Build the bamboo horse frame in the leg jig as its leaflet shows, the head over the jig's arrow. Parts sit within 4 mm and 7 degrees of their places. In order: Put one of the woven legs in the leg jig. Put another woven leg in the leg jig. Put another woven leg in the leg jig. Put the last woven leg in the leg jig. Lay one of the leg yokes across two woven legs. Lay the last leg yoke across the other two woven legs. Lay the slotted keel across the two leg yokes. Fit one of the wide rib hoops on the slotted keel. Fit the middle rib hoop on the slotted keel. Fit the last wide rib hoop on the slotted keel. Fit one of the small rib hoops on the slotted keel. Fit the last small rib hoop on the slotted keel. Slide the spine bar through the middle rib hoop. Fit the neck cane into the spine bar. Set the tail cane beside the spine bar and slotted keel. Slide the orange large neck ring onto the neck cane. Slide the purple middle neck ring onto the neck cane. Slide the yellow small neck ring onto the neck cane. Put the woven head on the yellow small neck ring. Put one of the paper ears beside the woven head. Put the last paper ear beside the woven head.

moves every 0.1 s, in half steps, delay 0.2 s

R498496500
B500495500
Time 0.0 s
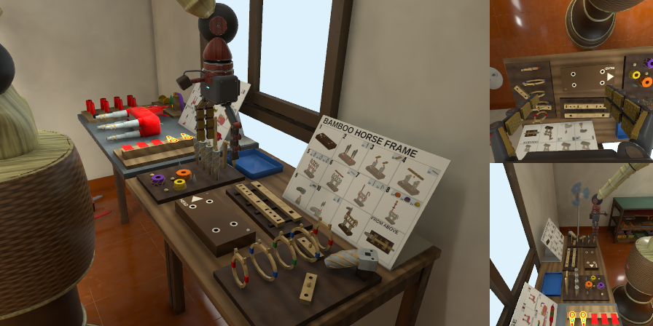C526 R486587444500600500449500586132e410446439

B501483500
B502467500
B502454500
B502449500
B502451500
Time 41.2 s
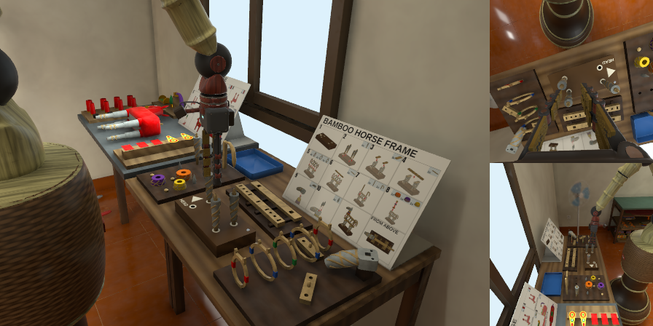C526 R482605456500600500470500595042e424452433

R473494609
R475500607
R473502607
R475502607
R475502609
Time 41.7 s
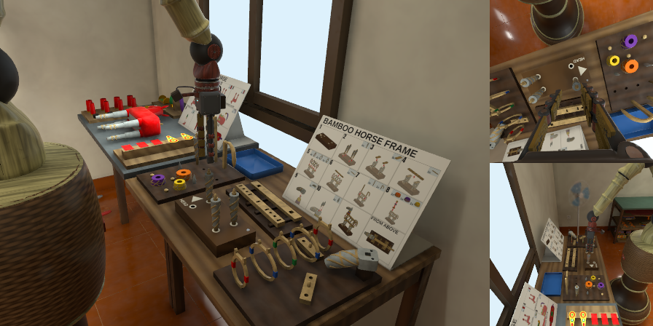C526 R475604484500600499470501595042e422453447

R475504607
R475502607
R475502607
R475502607
R475502609502498500500
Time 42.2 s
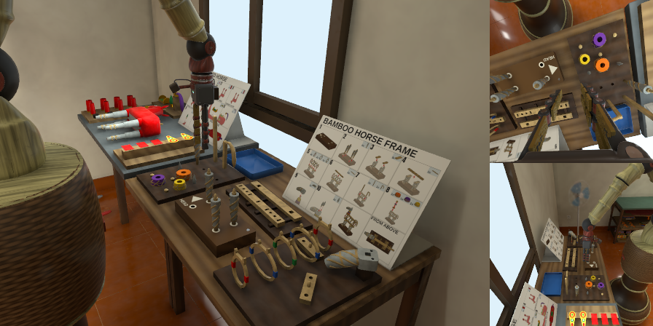C526 R469605512500600499470501595042e421459461

R475502609
R475504607
R475504605
R477506603
R478506599
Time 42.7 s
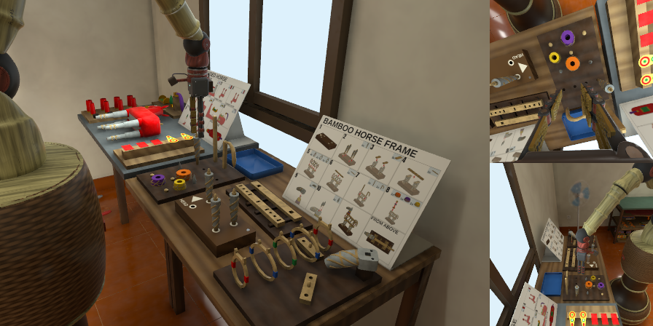C526 R463607540500600499469501595042e419467476

R480508582
R485508566
R488508541
R494508523
R497504506
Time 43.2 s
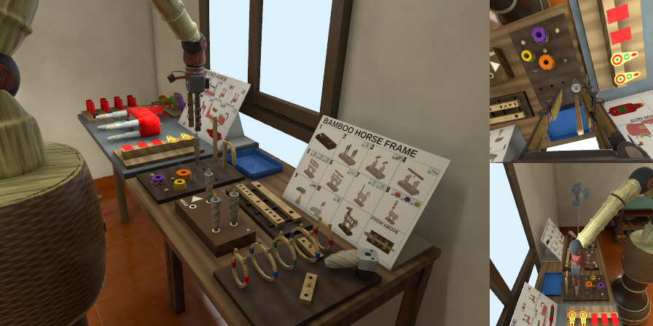C526 R459610560500600499469501595042e418475488

hold
hold
hold
R500496498
hold
R502494498
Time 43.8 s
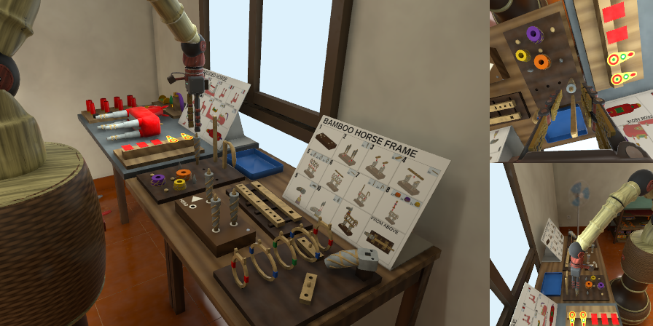C526 R459611561500600500469500595042e418476488

hold
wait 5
R498516496
R498534496
R497552494
R500550496
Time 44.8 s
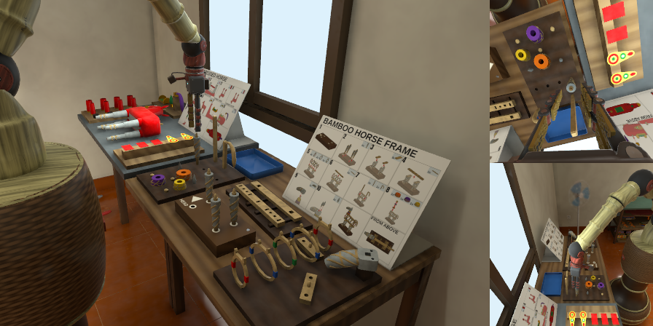C526 R459612561500600500469500595042e418478489

R499542494
R500526496
hold
hold
hold
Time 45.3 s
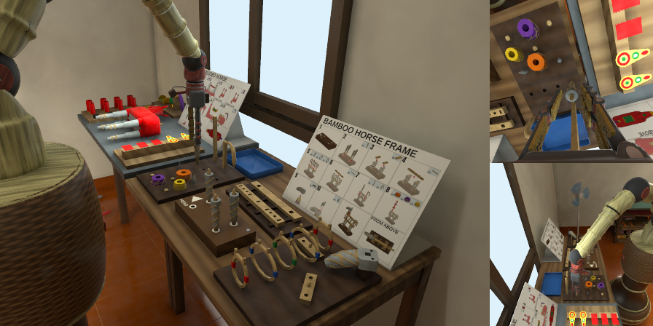C526 R459623561500600500469500595042e420484492

hold
R500498498500500500478
hold
hold
hold
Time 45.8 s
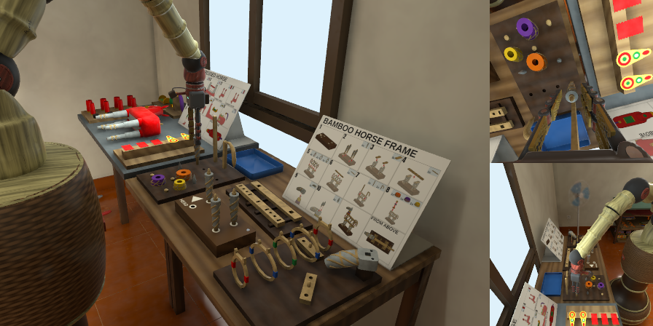C526 R459624561500600500469500595042e420484492

hold
hold
hold
hold
hold
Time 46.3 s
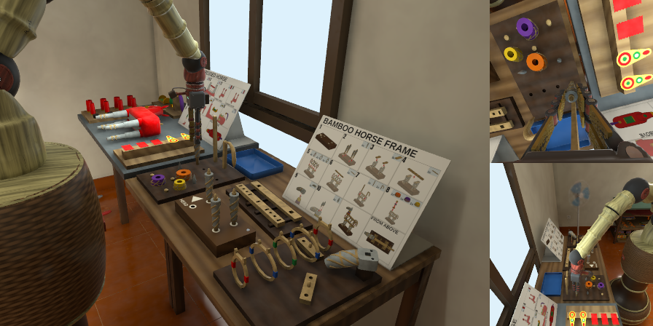C526 R459623561500600500469500595023e420484492

hold
R498494498
R498484498
R500470496
R501452486
R501442470
R504442437
R507450411
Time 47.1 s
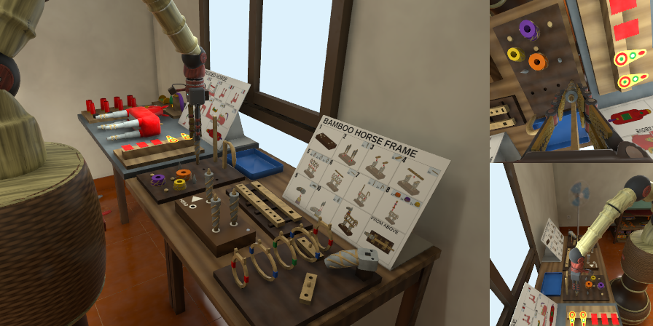C526 R459617559500600500469500595023e419478488

R507464393
R506474389
R506484387
R508488387
R508490387
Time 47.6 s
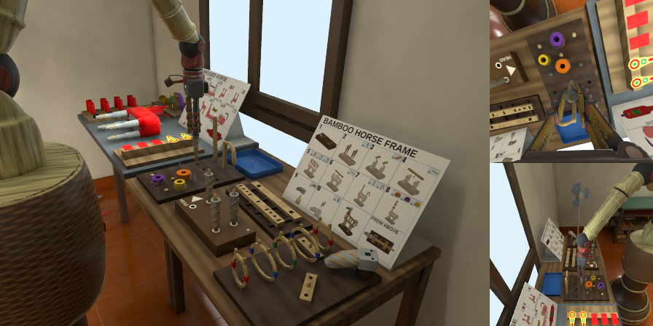C526 R460608536500600501469499595023e418464472

R508490385
R506490385
R506492385
R508492387
R508494387
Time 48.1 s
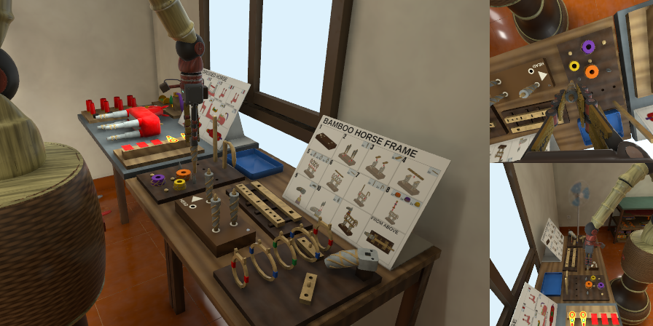C526 R462606508500600501469499595023e417456457

R506500389
R507506395498500500500
R507514411
R505522433
R502524462
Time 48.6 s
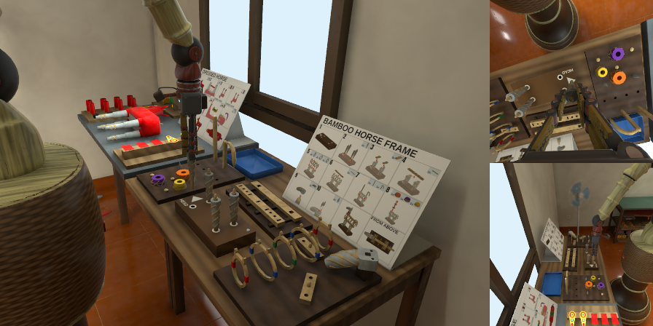C526 R464607481500600501469499595023e417452444

R500522484
R500512496
hold
hold
hold
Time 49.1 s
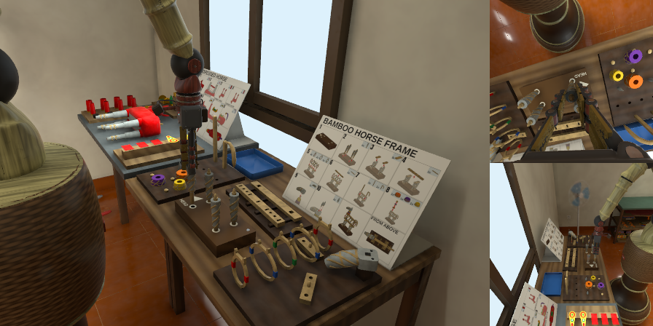C526 R465612474500600499469500595023e420454444

hold
hold
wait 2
R500500498
R500504498
R500506500
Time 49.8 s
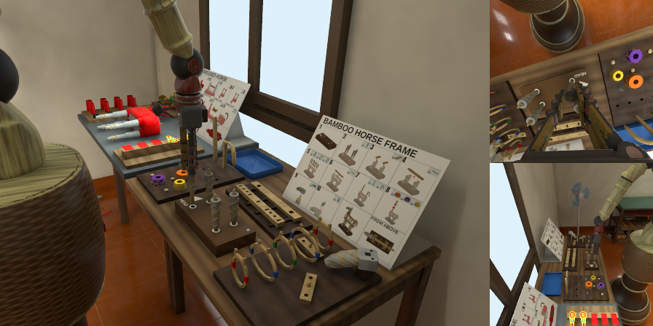C526 R465612474500600500469500595023e420454444

R498504500
R498504498
R498506496
R500508496
R500508498
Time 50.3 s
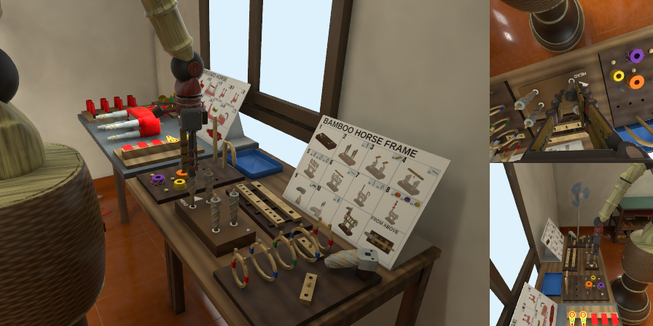C526 R465614475500600500469500595023e421455445

R500510498
R500510498
R500510498
R500508498
R498508496
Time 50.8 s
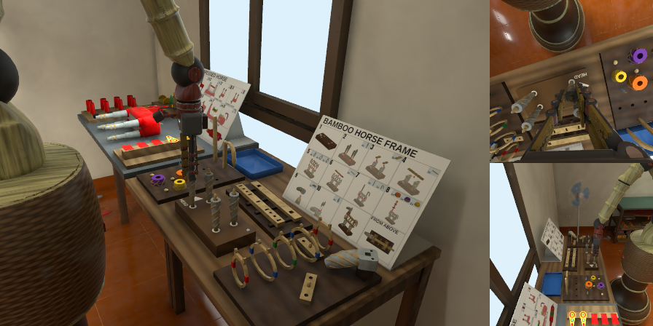C526 R465618475500600500469500595023e423457446

R498508496
R500510496
R500510498
R500510498
R500508498
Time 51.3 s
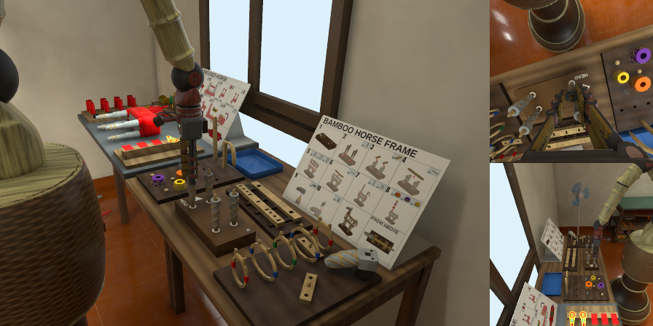C526 R465621474500600500469500595023e425459447

R500508498
R500506498
hold
hold
R498500496500500500513
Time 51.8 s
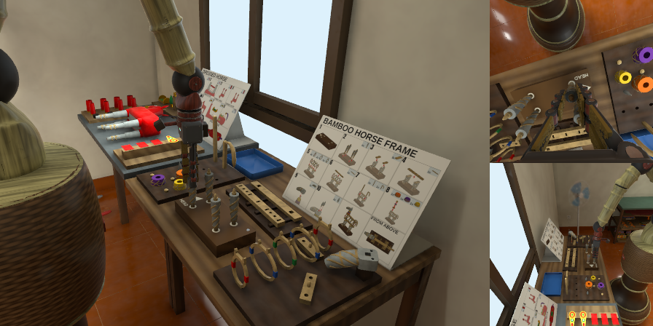C526 R465623475500600500469500595023e426460448

hold
hold
hold
hold
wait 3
R500492498
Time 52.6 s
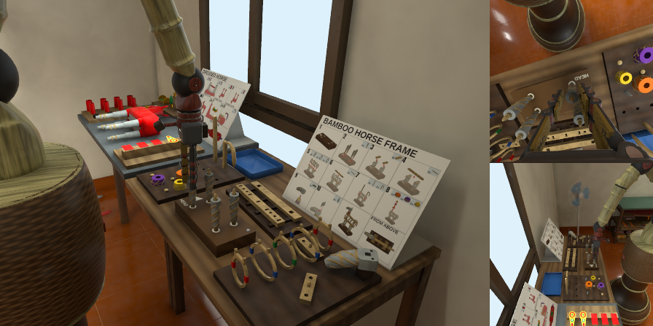C526 R465623475500600499469500595036e426461448

R500474498
R500452498
R502432496
R507426489
R525436469
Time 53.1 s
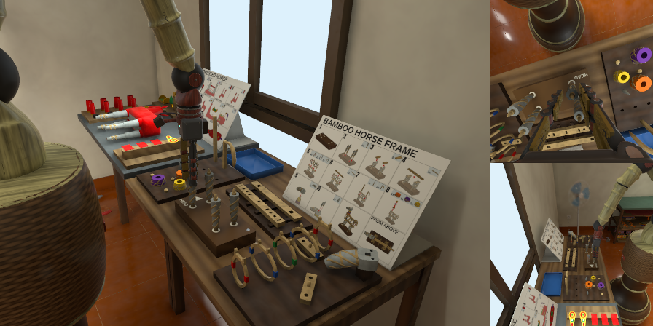C526 R465617475500600500469500595036e422456445

R545454449500496502500
R565474429500488502500
R574488420500480500500
R576500416500474500500
R576506416498470498500
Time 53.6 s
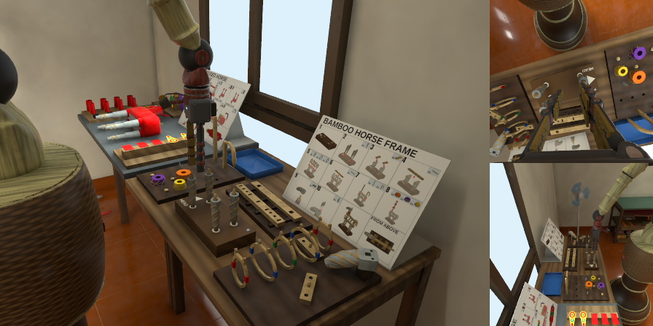C526 R475605464499600500464499593036e422451435

R574510416498470498500
R574512416498470498500
R576512416500468498500
R576512416500468498500
R576512416500468498500
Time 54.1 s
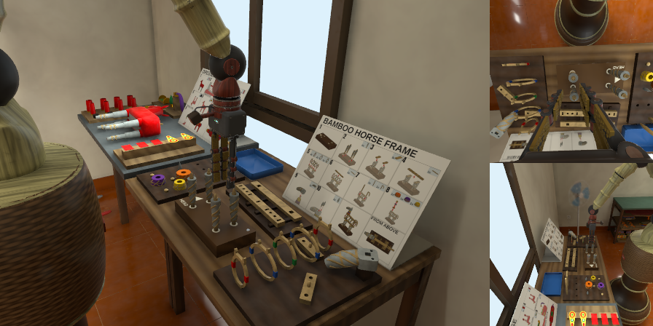C526 R494608443499600500442499581036e434456426

R576512416498470498500
R576512418498470498500
R574514418498468498500
R574518418500468496500
R572522420500470496500
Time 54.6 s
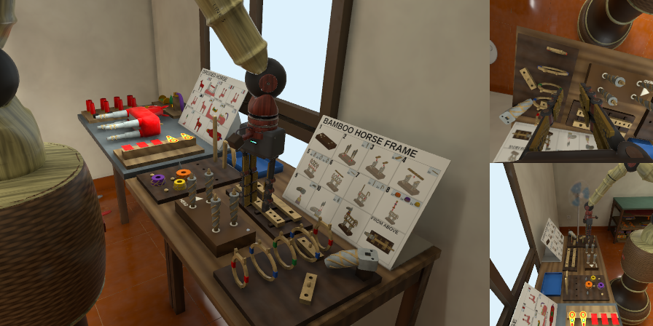C526 R513611422499600501422499563036e447464416

R570530422498470496500
R567542427498470498500
R558558436498476498500
R549568447500484498500
R530570465500490498500
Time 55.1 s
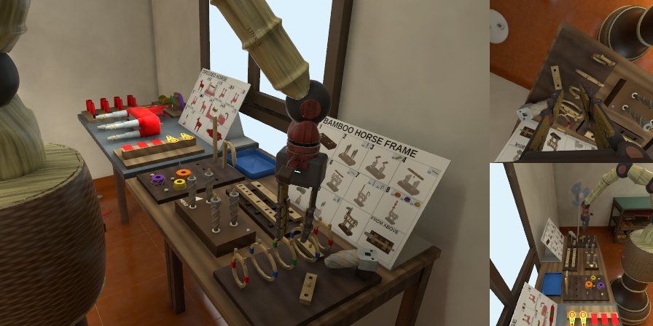C526 R531620402499600501408499540036e460477406

R516562482
R505544493
R500528498498500496500
hold
hold
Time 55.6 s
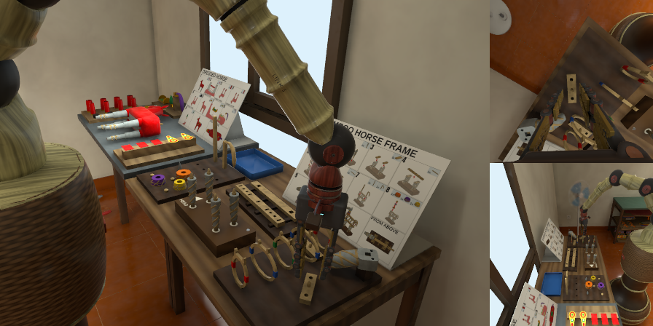C526 R538635395499600501406499534036e467489403

hold
hold
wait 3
R496496504
hold
hold
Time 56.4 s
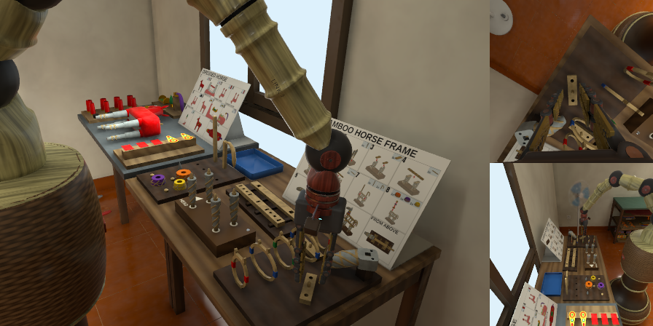C526 R538636395500600500406500534036e467489403

hold
hold
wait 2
R496510498
R494524497
R492536497
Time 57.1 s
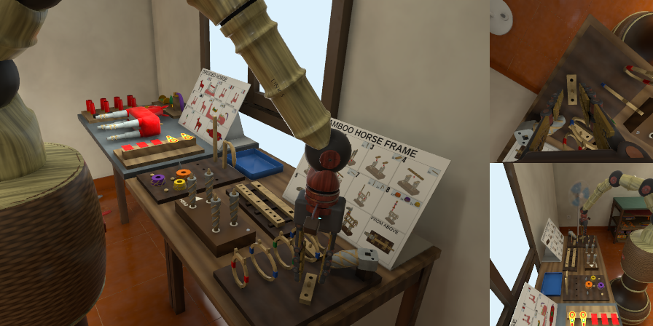C526 R538636395500600500406500534036e467489403

R496534498
R496528500
R498516502
R498506502
hold
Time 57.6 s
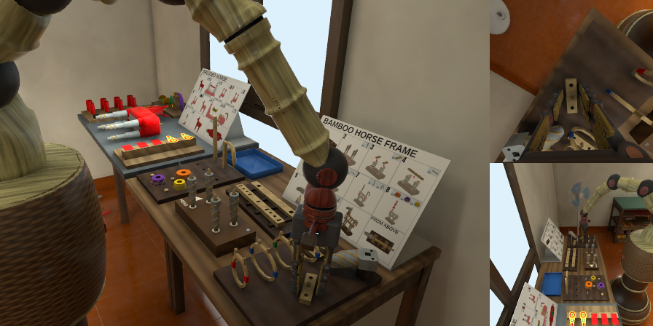C526 R537645395500600500406500534036e470495403

hold
hold
R496496500500500500464
hold
R498496500
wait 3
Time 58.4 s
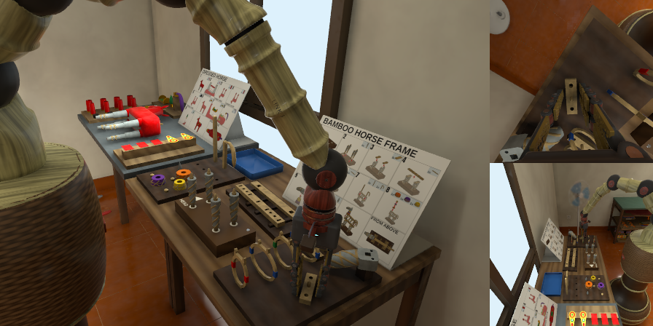C526 R537645395500600500406500534031e470495403

hold
hold
hold
hold
hold
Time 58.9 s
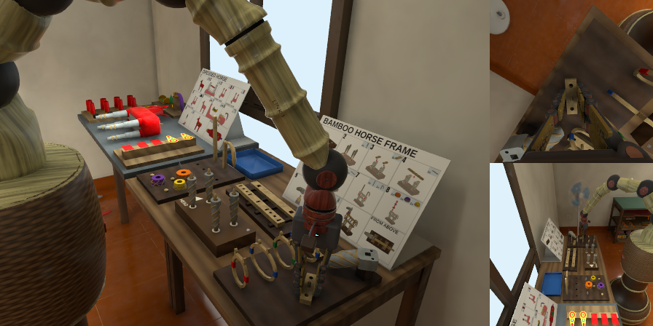C526 R537645395500600500406500534023e470495403

hold
R496484500
R496464500
R494434505
R489408511
R478394524500502500500
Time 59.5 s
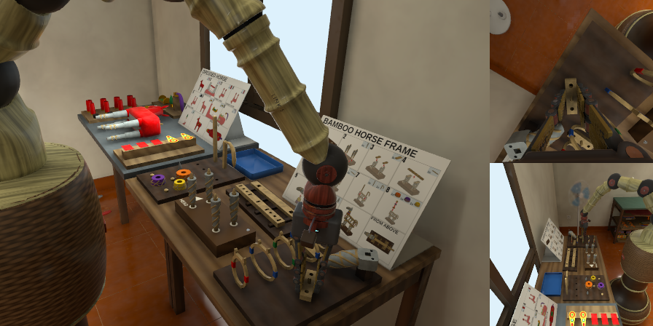C526 R537639395500600500406500534023e468491403

R468394538500506502500
R455406553500510502500
R447420568500516502500
R436438577500520502500
R428456584500522502500
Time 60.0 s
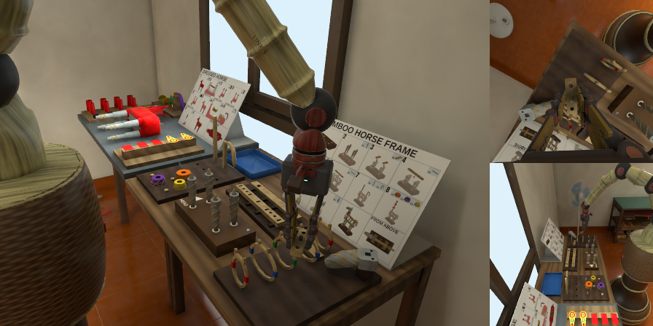C526 R528616405501600500409501541023e455471409

R425470588500522502500
R423478590502522502500
R423482590502522502500
R421486591502524502500
R423486592500524502500
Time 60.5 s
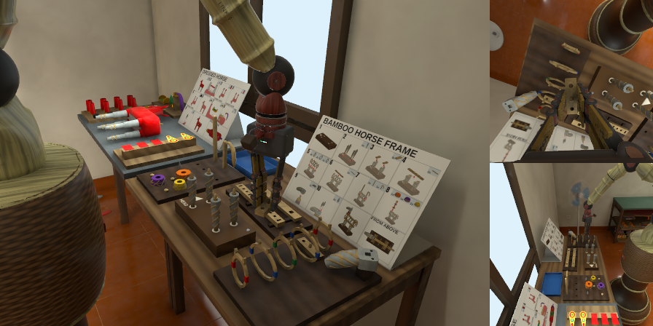C526 R511608427501600500418501557023e441460420

R423486592500522502500
R423486590502522502500
R423486590502522502500
R423486591502524502500
R423488590500524502500
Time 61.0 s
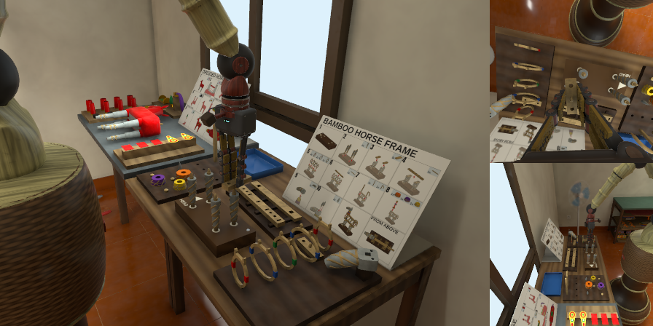C526 R492605450501600500431501572023e429454431

R425492588502522502500
R427496588502518500500
R434504577502514502500
R446514564
R462522542
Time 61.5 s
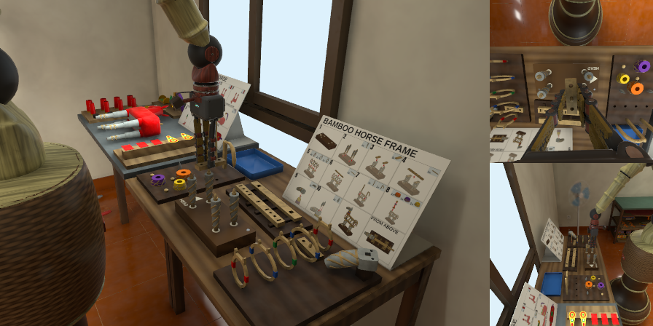C526 R474604472501600499444501583023e420451440

R482526520
R494518505
R500508498
hold
hold
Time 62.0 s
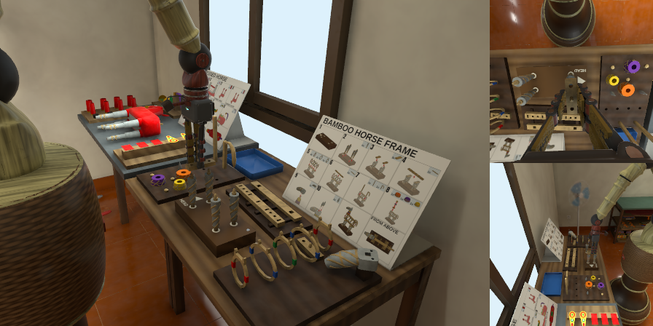C526 R469609478500600500445500584023e421454444

R498498498
hold
hold
R500498496
R501498494
hold
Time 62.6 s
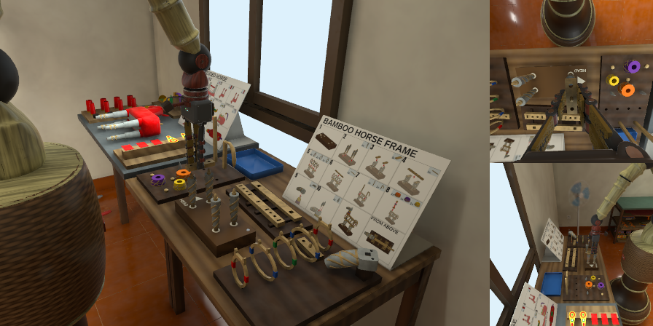C526 R469610478500600500445500584023e421454444

hold
hold
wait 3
R498500498
R498502496502502500500
R498506496
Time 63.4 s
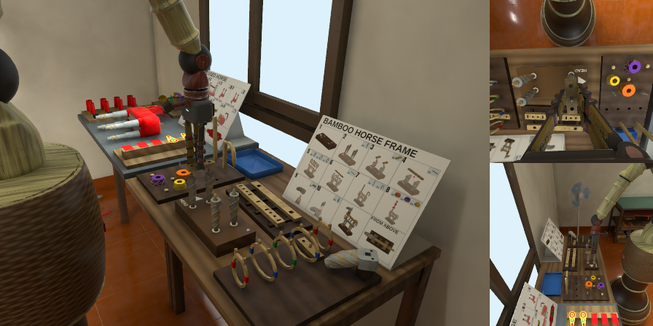C526 R469610477500600500445500584023e421454444

R498508496
R498510496
R500510498
R500508498
R500508498
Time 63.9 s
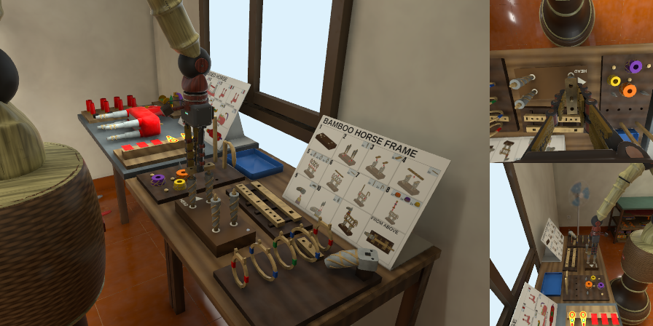C526 R469612477500600501446499584023e422455445

R500508496
R500510496
hold
R500496498
hold
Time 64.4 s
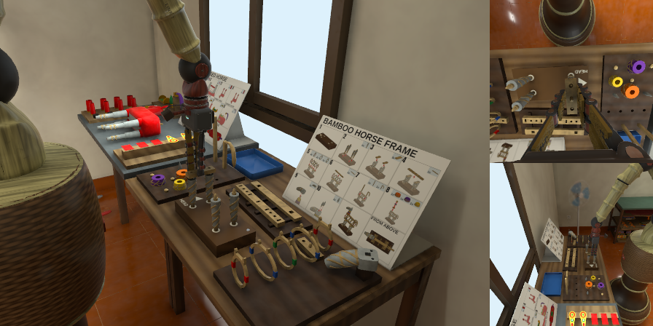C526 R469615477500600501446499584023e424457446

R498498498
hold
hold
hold
R500498498500500500540
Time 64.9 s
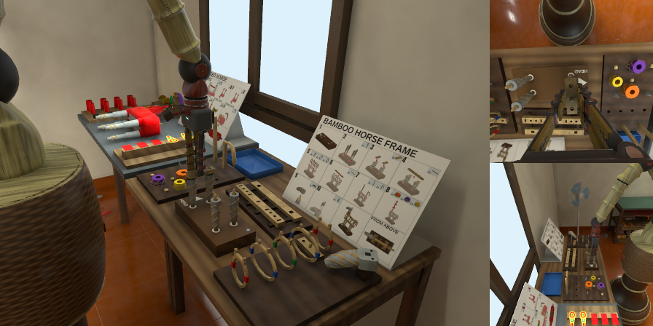C526 R469615477500600501446499584023e424457446

R500498498500500500540
R500498498500500500540
R498498496500500500540
R498498496500500500540
R500496498500500500540
R500496498500500500540
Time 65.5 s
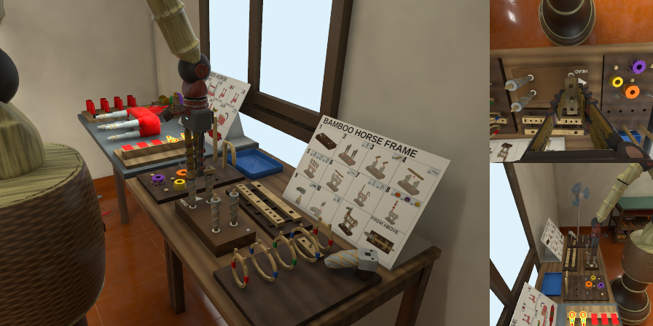C526 R469615477500600501446499584033e424457446

R500496498500500500540
R500498496500500500540
R500496498500500500536
hold
hold
